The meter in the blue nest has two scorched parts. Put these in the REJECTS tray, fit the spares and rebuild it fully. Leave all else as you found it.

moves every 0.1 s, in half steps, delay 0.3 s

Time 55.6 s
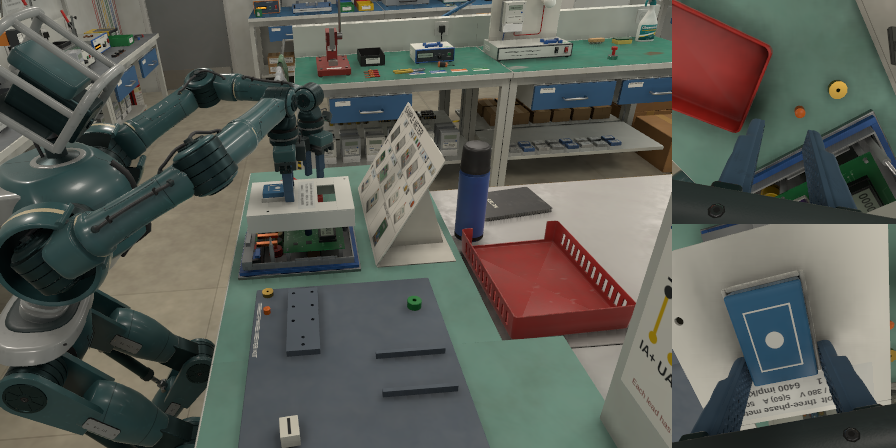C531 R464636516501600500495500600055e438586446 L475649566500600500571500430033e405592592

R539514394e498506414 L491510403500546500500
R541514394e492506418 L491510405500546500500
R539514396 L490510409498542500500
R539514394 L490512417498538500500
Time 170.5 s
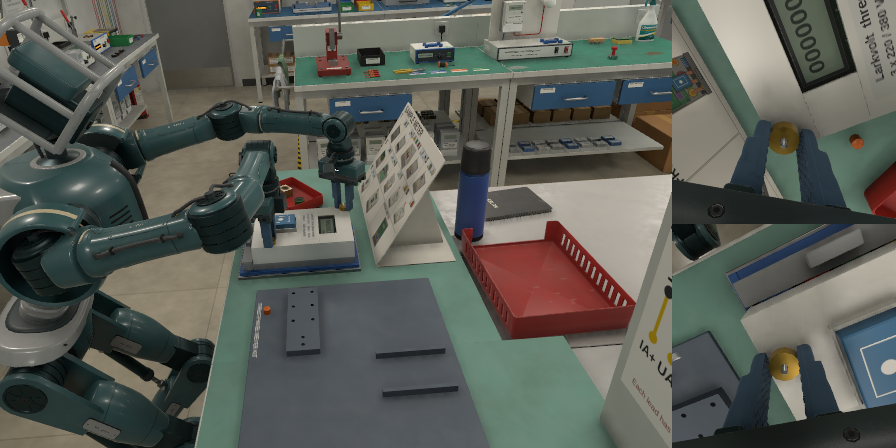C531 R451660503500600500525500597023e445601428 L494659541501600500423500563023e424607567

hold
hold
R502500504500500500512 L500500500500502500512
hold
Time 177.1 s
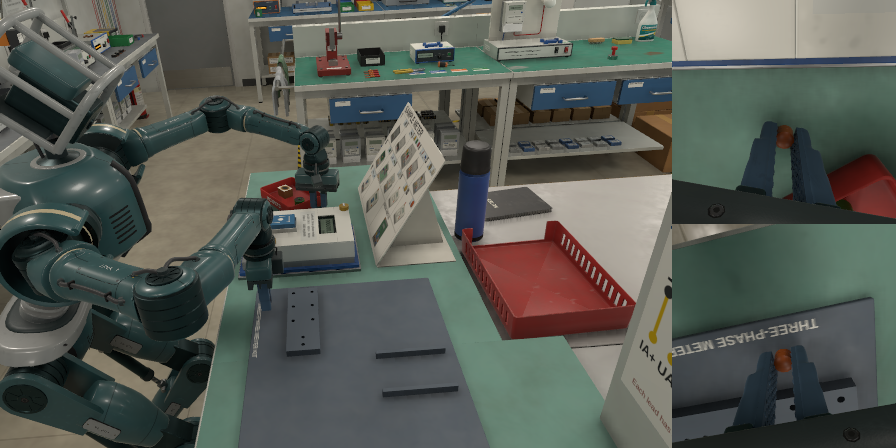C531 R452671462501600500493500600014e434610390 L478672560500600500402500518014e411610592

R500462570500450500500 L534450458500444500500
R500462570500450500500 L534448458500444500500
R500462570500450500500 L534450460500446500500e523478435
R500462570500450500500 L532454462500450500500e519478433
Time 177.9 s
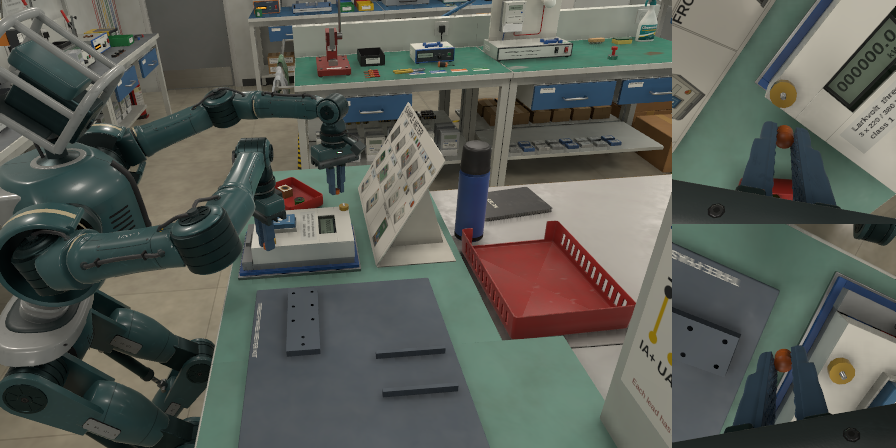C531 R452652489501600500433501575014e443601415 L491649545500600500414499449014e421600570

R501486526500480500500
R499494512
hold
R500500500
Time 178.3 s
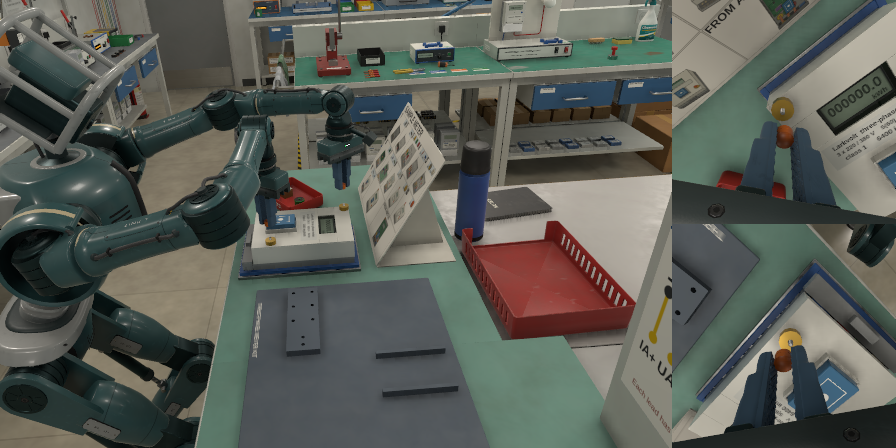C531 R452645501500600500415500553014e444598427 L494644541500600500425500434014e423599562

hold
R500502500 L500502500
R500514500 L500514502
R500528500 L502526504
R502542498 L502542502
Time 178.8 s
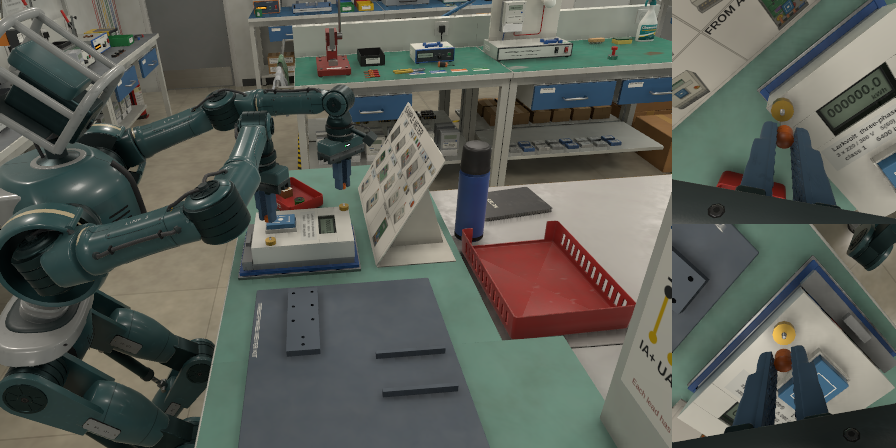C531 R452645503500600500413500549014e444598429 L494644541500600500425500434014e423599562

R502548500502500498500 L500550500
R500544500 L500546500
R500534500 L500534500
R500524500 L500524500
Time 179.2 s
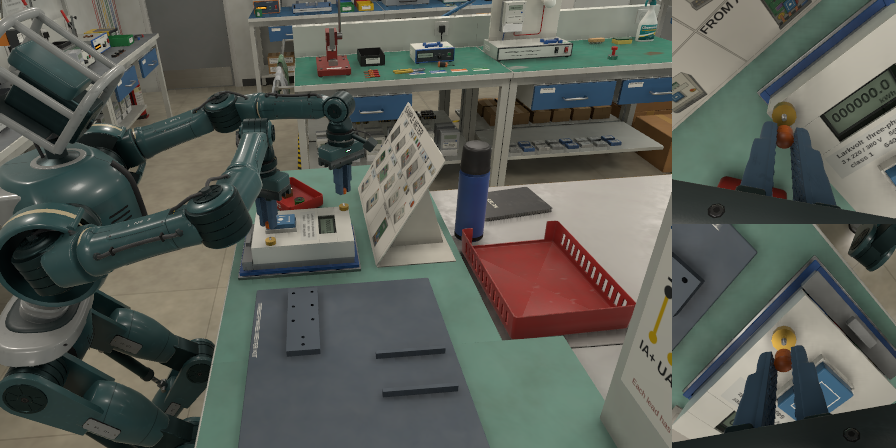C531 R452650503500600500413501549014e444601429 L494649541500600500425500434014e423601564

R500518500 L500518500
R500516500 L500516500
L500514500
R500512500 L500510500
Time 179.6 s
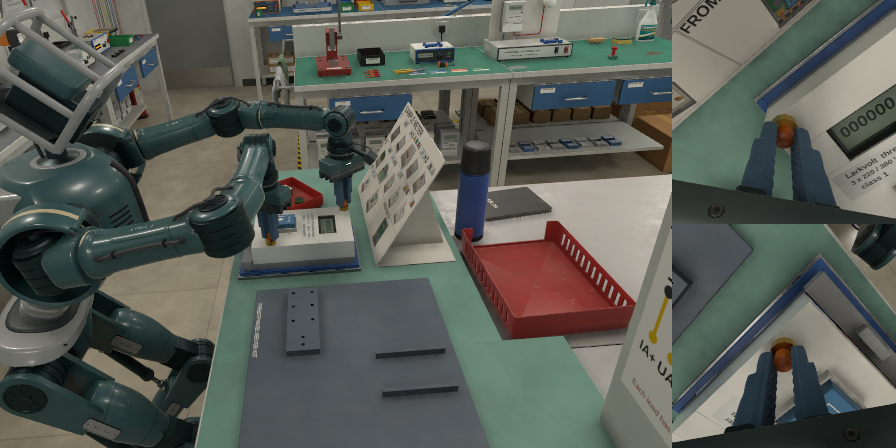C531 R452657503501600501413501549014e445604428 L494656542500600500425500434014e423604566

R500506500 L500506500
R500502500 L500500500
R500498500 L500496500
R500496500
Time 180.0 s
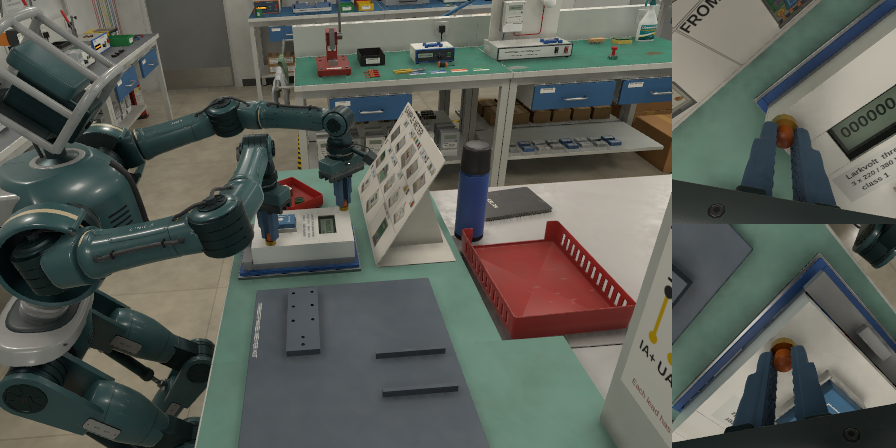C531 R452657503502600501413501549014e445604428 L494656542501600500425500434014e423604566

hold
L500494500
hold
R500496500500500500516 L500496500500500500516
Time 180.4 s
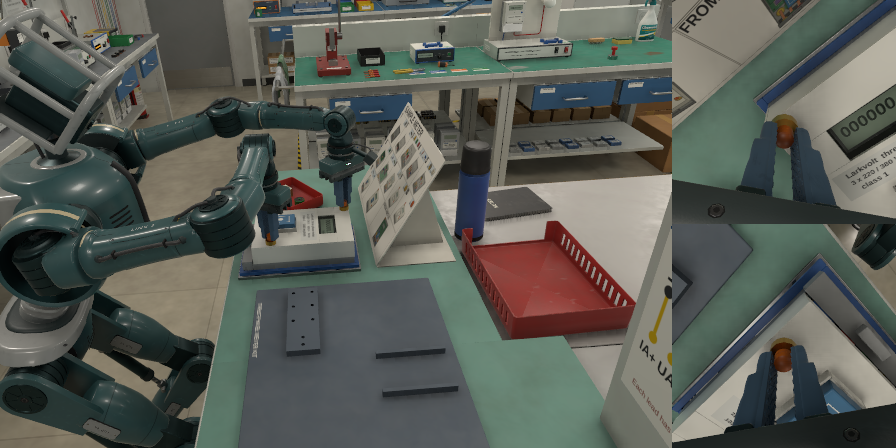C531 R452657503501600500413501549014e445604428 L494656542500600500425500434014e423604566

R500498500
R500502498 L500500500
hold
hold
hold
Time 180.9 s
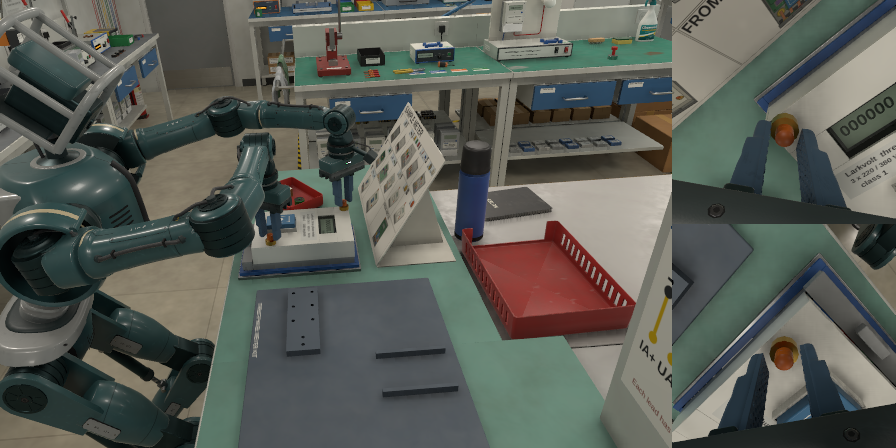C531 R452656503501600501413501549030e445604428 L494655542500600500425500434028e424604565

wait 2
R500490502 L500488500
R500476500 L500472502e494480496
R500456492 L498452508
R501448478e491468482 L493444520
R502458454 L484458543
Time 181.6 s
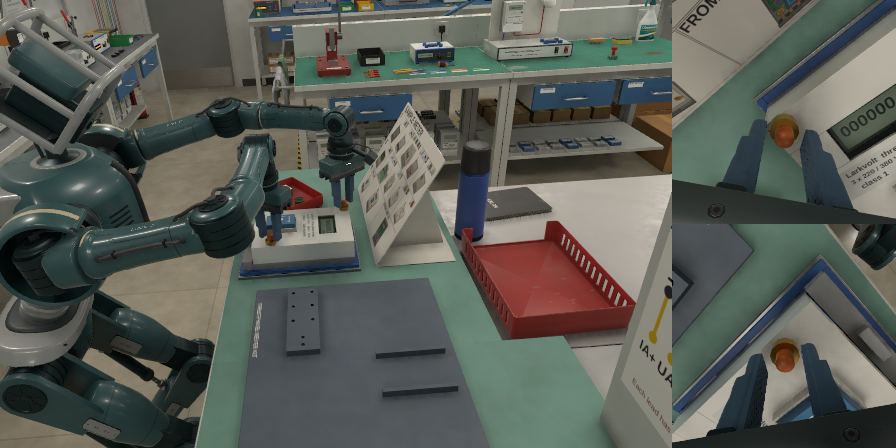C531 R452656502501600500413501549030e445604428 L494655542500600500425500434030e424604565

R502478428 L474478571
R505494408 L467496590
R505502398498500502500 L465502600
R503504396 L463506602e454496578
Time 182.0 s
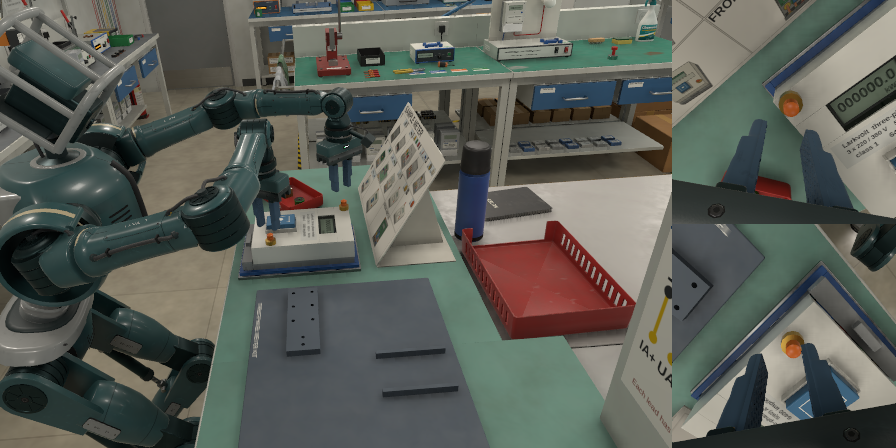C531 R452647498501600501413501549030e444599423 L492645546500600500425500434030e421598568

R503506396 L463506602
R503504402 L465506596
R502504414 L468504586
R503502436 L477504565
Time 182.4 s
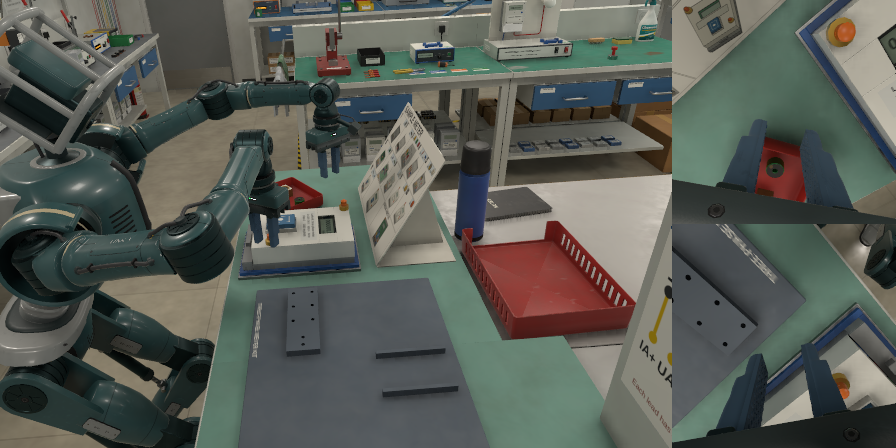C531 R453646478501600500413501549030e439601404 L485645566500600500425500434030e413598585

R502502460 L486502541
L493502518
R500500496
R500500500 L500500500
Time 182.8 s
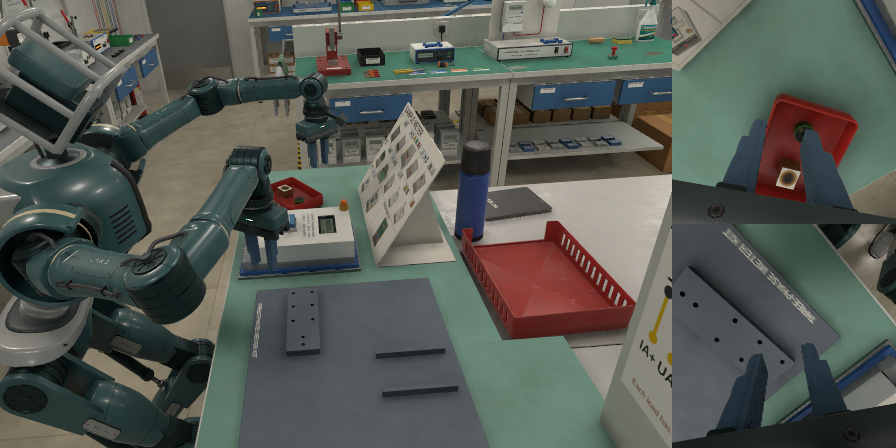C531 R454647460500600500413500549030e432604389 L478646583500600500425500434030e405599596

hold
hold
hold
hold
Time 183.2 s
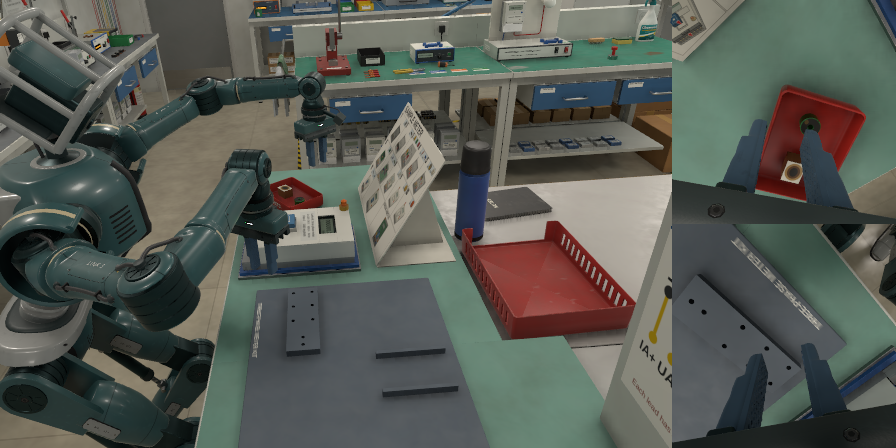C531 R454647458500600500413500549030e431604387 L477647586500600500425500434030e404599597

hold
hold
hold
hold
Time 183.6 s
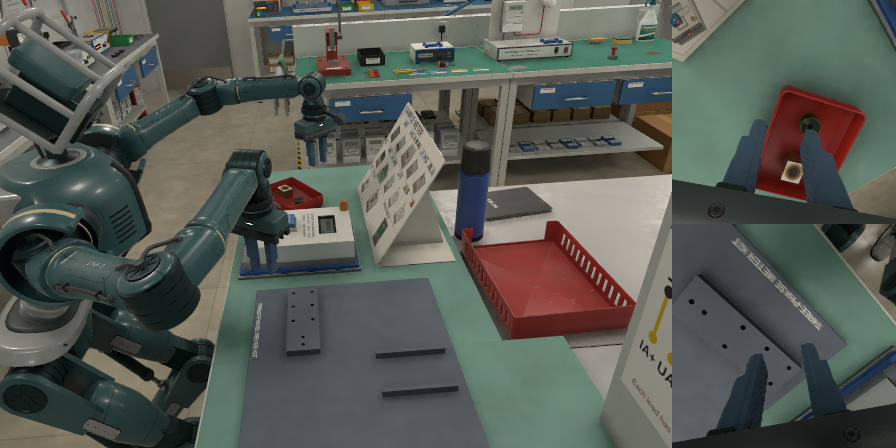C531 R454647458500600500413501549030e431604387 L477646586500600500425500434030e404599597

hold
hold
hold
hold
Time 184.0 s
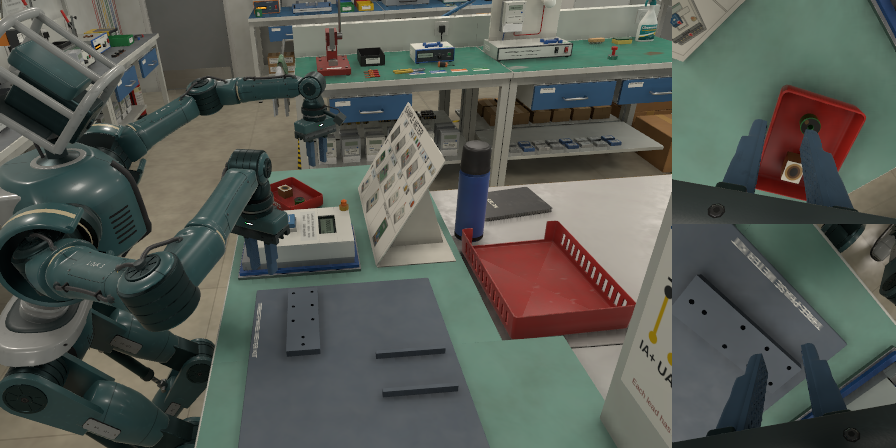C531 R454647458500600500413500549030e431604387 L477646586500600500425500434030e404599597

done
